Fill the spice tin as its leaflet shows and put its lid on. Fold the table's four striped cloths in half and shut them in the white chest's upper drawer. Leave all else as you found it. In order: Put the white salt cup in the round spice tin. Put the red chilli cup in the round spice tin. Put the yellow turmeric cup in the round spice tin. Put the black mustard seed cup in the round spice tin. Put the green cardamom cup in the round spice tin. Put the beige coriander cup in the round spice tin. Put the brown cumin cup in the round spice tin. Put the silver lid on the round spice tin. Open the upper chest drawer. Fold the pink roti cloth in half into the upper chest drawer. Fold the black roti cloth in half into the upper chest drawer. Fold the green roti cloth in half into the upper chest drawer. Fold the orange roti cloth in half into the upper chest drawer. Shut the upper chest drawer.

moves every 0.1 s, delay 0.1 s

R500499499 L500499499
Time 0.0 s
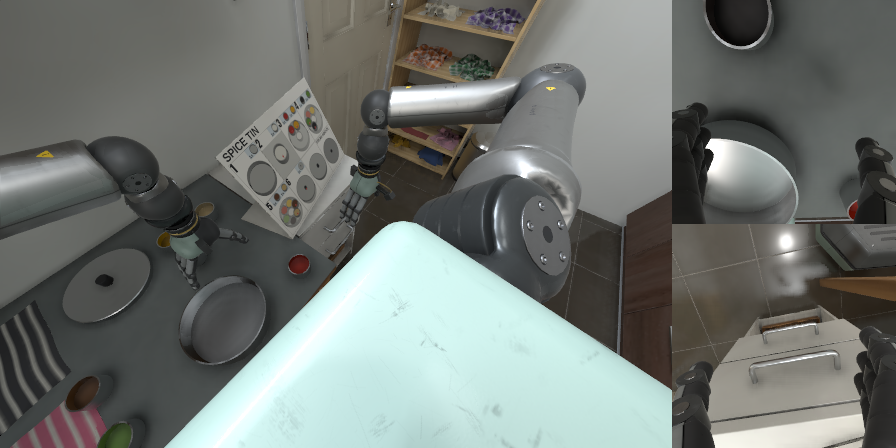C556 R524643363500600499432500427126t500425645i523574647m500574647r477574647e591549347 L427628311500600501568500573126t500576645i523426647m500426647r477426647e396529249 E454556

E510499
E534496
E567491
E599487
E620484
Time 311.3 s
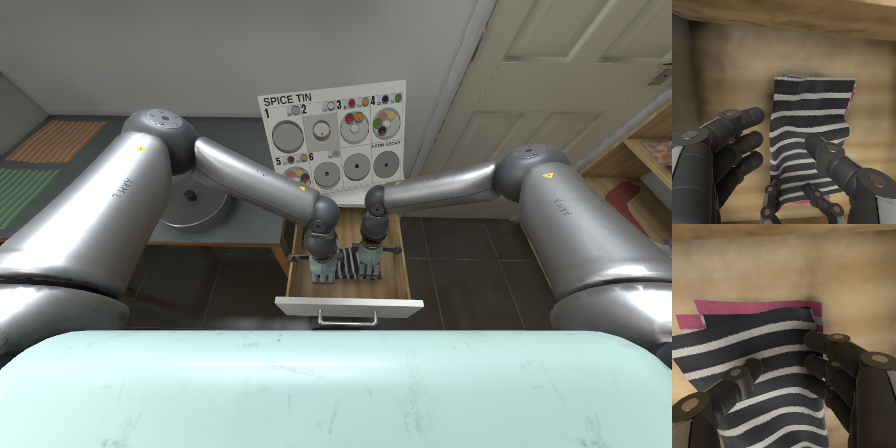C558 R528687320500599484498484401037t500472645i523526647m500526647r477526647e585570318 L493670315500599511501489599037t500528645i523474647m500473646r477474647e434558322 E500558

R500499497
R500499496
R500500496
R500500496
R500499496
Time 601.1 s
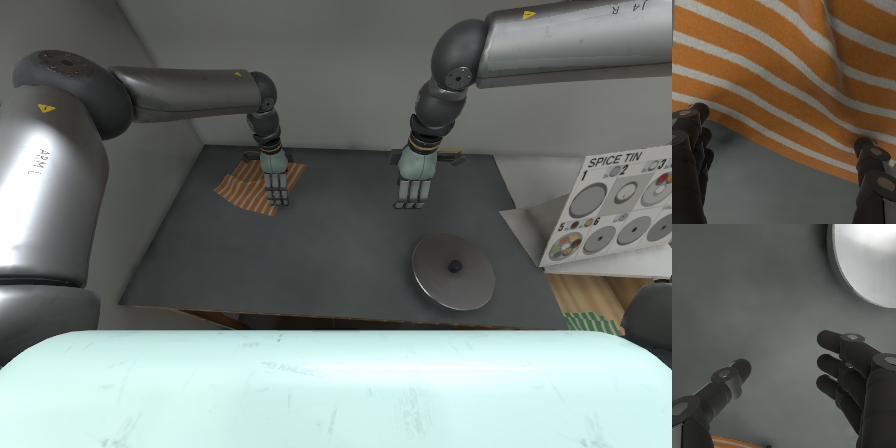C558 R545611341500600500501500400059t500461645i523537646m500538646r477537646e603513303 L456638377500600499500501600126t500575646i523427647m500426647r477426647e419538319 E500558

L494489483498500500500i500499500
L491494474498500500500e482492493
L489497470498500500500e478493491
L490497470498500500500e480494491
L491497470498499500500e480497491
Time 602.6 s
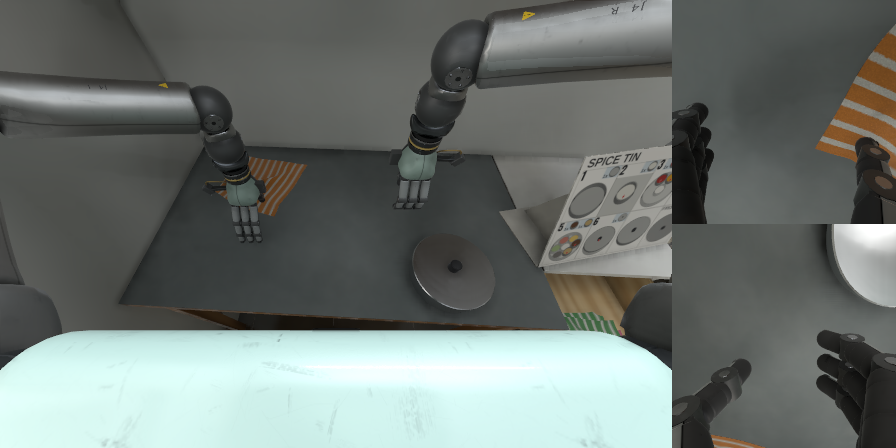C558 R545611342500600500501500400059t500461645i523537646m500538646r477537646e604513304 L444635340500599490499510599126t500576645i523426647m500426647r477426647e392534305 E500558

L500511499
L500510499
L501509499e505503504
L501506500
L500504500
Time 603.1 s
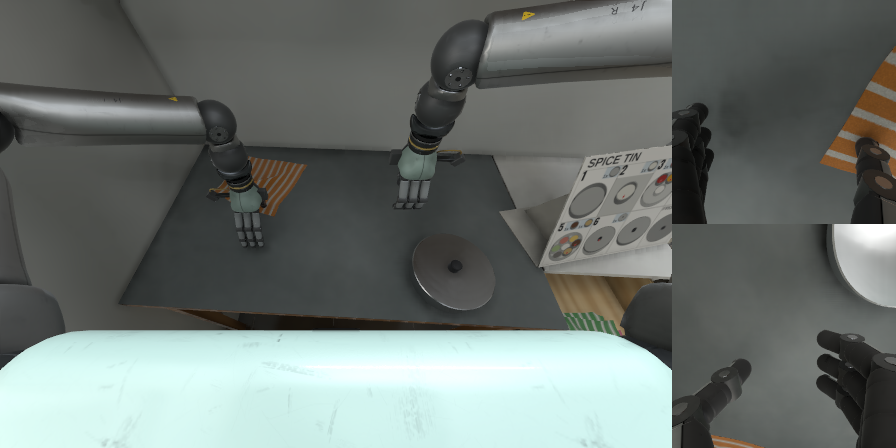C558 R545611342500600500501500400059t500461645i523537646m500538646r477537646e604513304 L444641340500599490499510599126t500576645i523426647m500426647r477426647e393536306 E500558

hold
hold
Lt500500499
hold
hold
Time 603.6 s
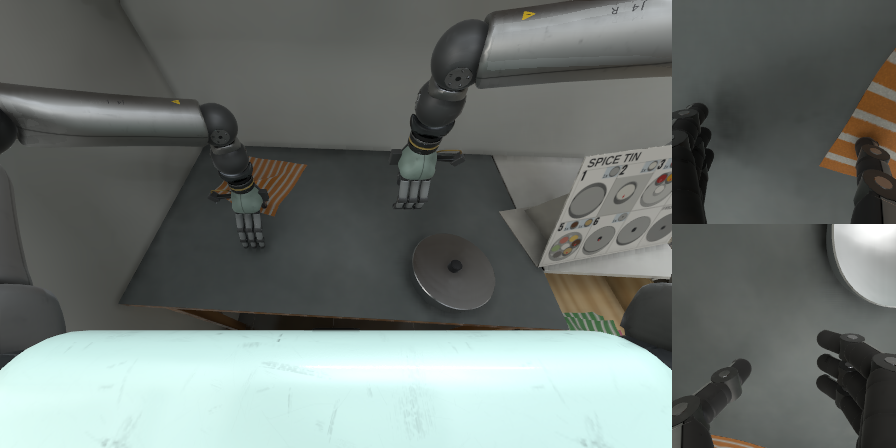C558 R545611342500600500501500400059t500461645i523537646m500538646r477537646e604513304 L444642340500600490499510600126t500576645i523426647m500426647r477426647e393536306 E500558

hold
L501500498
L503500498
L505500498
L506500498t500499501
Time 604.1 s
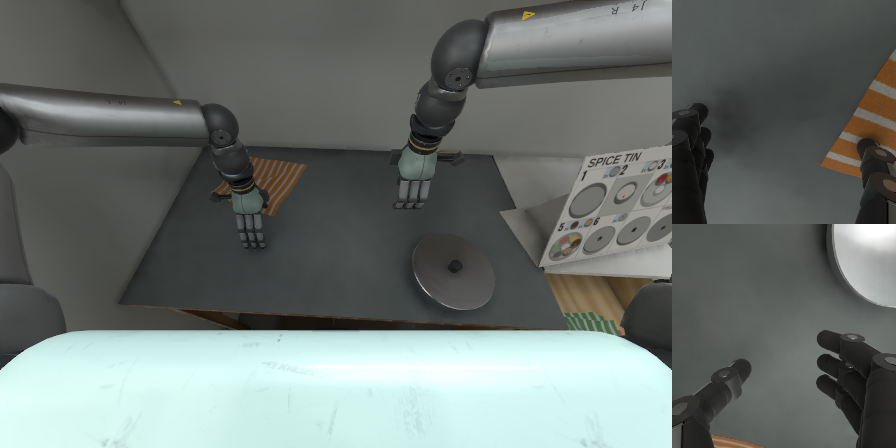C558 R545611342500600500501500400059t500461645i523537646m500538646r477537646e604513304 L445642340500600490499510600126t500577644i523426647m500426647r477426647e394536307 E500558

L507500497
L508500497t500498501
L508500497
L508501497
L508500497t500497502
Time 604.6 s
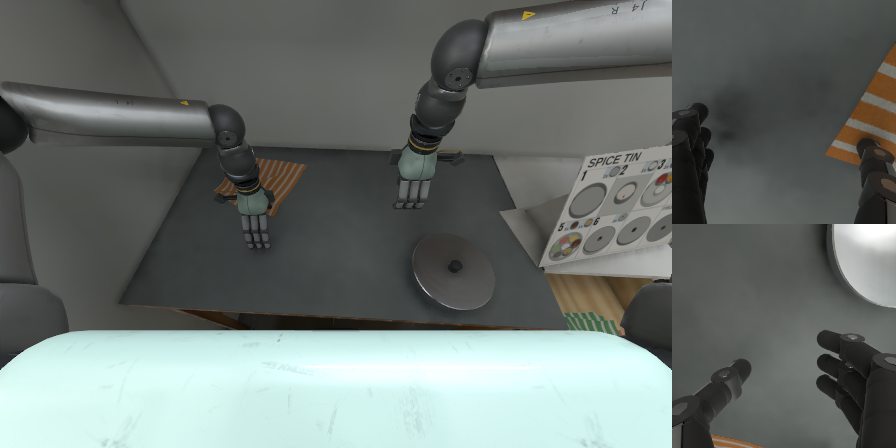C558 R545611342500600500501500400059t500461645i523537646m500538646r477537646e604513304 L449642339500600490498510600126t500577644i523426647m500426647r477426647e396536308 E500558

L509500497
L509500497
L509501497t500497501
L508501497t500497501
L508501497t500497501
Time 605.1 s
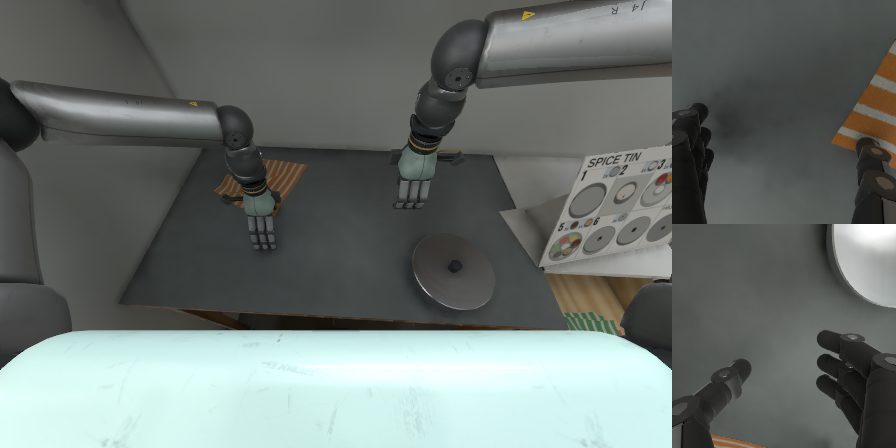C558 R545611342500600500501500400059t500461645i523537646m500538646r477537646e603513304 L453642338500600491498509600126t500576645i523426647m500426647r477426647e398537310 E500558

L509500497
L509500497
L508500497
L508500497
L508501497
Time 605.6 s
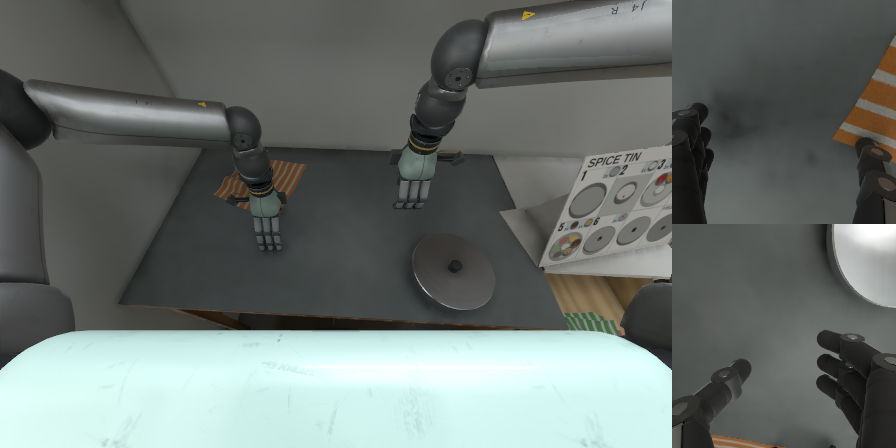C558 R545611342500600500501500400059t500461645i523537646m500538646r477537646e604513304 L457642337500600491498509600126t500575645i523426647m500426647r477426647e401537311 E500558

L509501497
L509500497
L509500497
L508501497
L508501497
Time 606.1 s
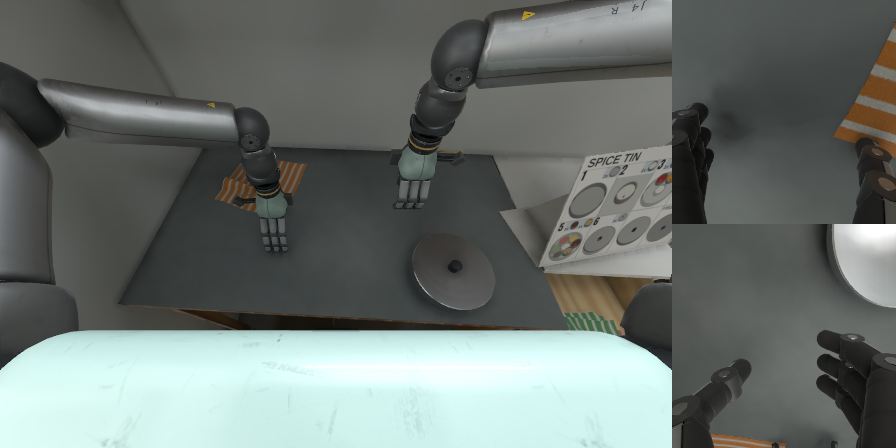C558 R545611342500600500501500400059t500461645i523537646m500538646r477537646e603513304 L462642337500600491498509600126t500575645i523426647m500426647r477426647e403537313 E500558

L508501497t500498500
L508501497
L508500497
L508499497
L508499498e510498504
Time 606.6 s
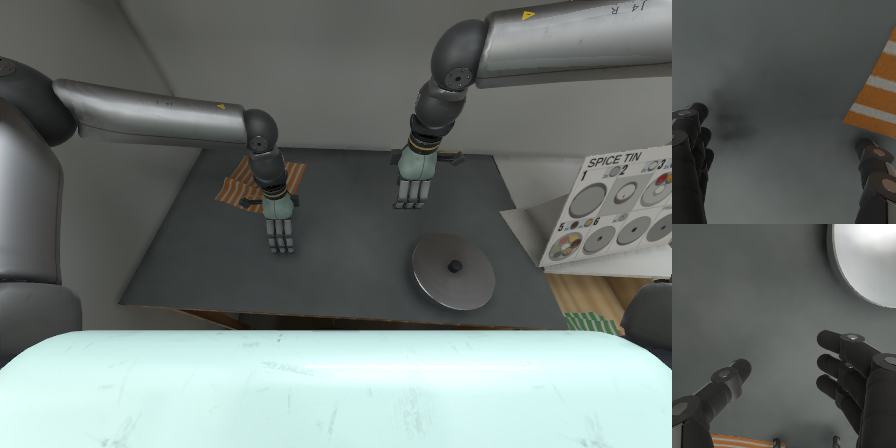C558 R545611342500600500501500400059t500461645i523537646m500538646r477537646e603513304 L466642335500600490499510599126t500574645i523426647m500426647r477426647e406538314 E500558

L507500498t500500501
L508500497
L508500497
L508500498
L507500498t500499500
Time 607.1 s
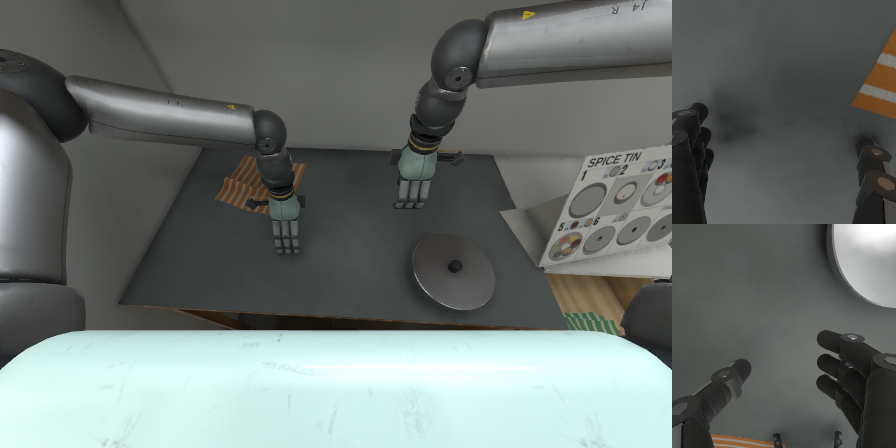C558 R545611342500600500501500400059t500461645i523537646m500538646r477537646e603513304 L470642335500600490498510600126t500576645i523426647m500426647r477426647e410537316 E500558

L507500497
L506500498
hold
L501499499
hold
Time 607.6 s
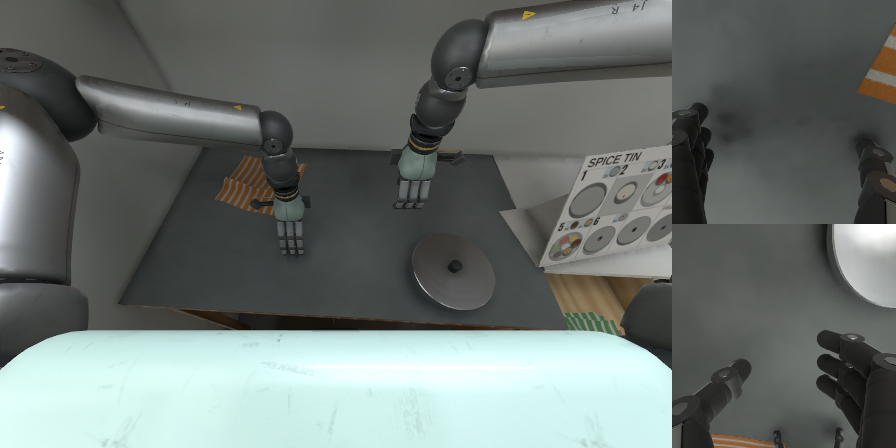C558 R545611342500600500501500400059t500461645i523537646m500538646r477537646e603513304 L472642334500599490499510599126t500576645i523426647m500426647r477426647e411538316 E500558

hold
L500500499
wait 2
Rt500496500i500503500m500503500r500504500 L500498499t500496500i500503500m500503500r500503500
Rt500493500i500507500m500507500r500507500 L500496499t500493500i500507500m500507500r500507500
Rm500506500 L500489499t500490500i500510500m500510500r500510500
L499483499t500489499i500510499m500510499r500510499
R498500500 L499480501t500491499i500510499m500510499r500510499
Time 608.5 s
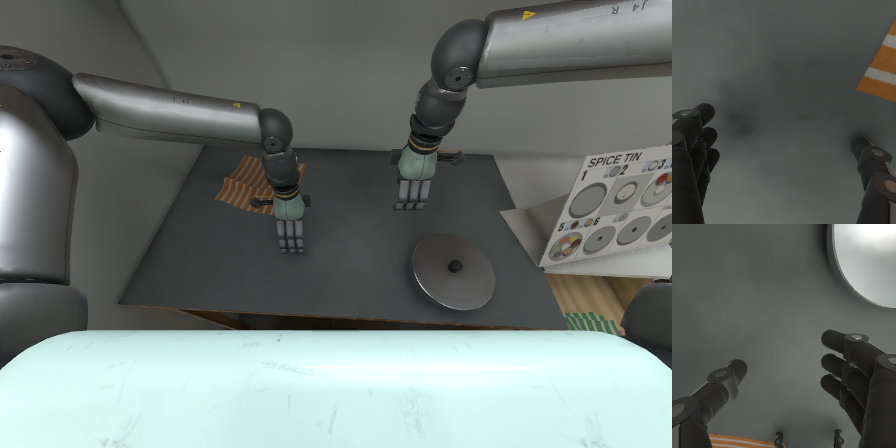C558 R545611342500600500501500400070t500456645i523543646m500543646r477543646e603513304 L472639334500599490499510599115t500567645i523435647m500435647r477435647e411535316 E500558

R494501501500501500500 L498481504500501500500t500492500i500510500m500510500r500510500
R486503505500503500500 L497486511500503500500t500494500i500511500m500510500r500511500
R478506509500504500500 L494492518501504500500t500494500i500511500m500511500r500511500
R472509512500505500500 L492496523501505500500t500493500i500505500m500504500r500504500
R469510513500506500500 L492497525501505500500t500492500i500504500m500504500r500504500
